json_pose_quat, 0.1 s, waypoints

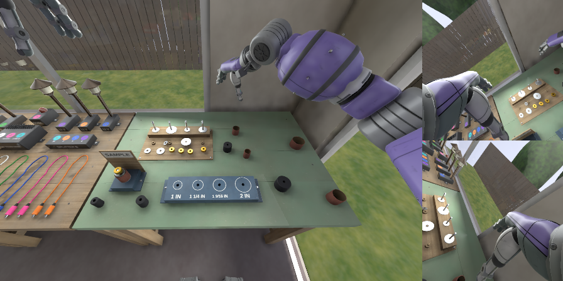R 645 -68 268, 25 -6 -97, 77 62 16, 96, tips 15 -12 123, 21 106 124, 4 106 125, -13 107 122. L 461 290 465, 0 0 -100, -100 0 0, 96, tips 15 12 123, 21 -106 124, 4 -106 125, -13 -107 122. Base. Head 0 48. Camera 150 0 530, 67 0 -74, 0 -100 0
{"right": {"position": [0.645, -0.068, 0.268], "rotation": [0.127, 0.437, 0.890, 0.029], "gripper": 0.096, "thumb": [0.015, -0.012, 0.123], "index": [0.021, 0.106, 0.124], "middle": [0.004, 0.106, 0.125], "ring": [-0.013, 0.107, 0.122]}, "left": {"position": [0.461, 0.290, 0.465], "rotation": [0.001, 0.707, -0.707, 0.000], "gripper": 0.096, "thumb": [0.015, 0.012, 0.123], "index": [0.021, -0.106, 0.124], "middle": [0.004, -0.106, 0.125], "ring": [-0.013, -0.107, 0.122]}, "base": [0.000, 0.000, 0.000], "head": [-0.001, 0.837]}

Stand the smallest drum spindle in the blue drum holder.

{"right": {"position": [0.620, -0.079, 0.228], "rotation": [0.003, 0.500, 0.866, 0.001]}, "left": {"rotation": [0.000, 0.707, -0.707, 0.000]}, "head": [0.005, 0.833]}
